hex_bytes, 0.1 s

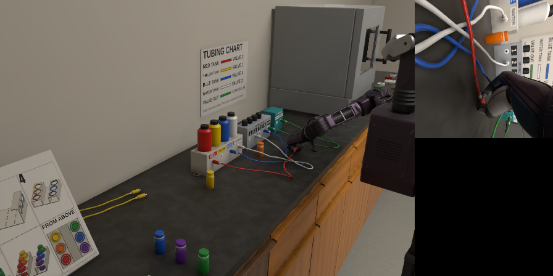R 383 642 1582, 20 80 57, -94 0 34, 1, tips 12 29 103, 13 51 104, 5 36 56, -8 33 51, -18 33 46. Base. Camera 653, 0 35 94, 100 -1 0

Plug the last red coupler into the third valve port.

7D38087CB800800800FFF8008008008057F48038008008008018057F1800800800800800800
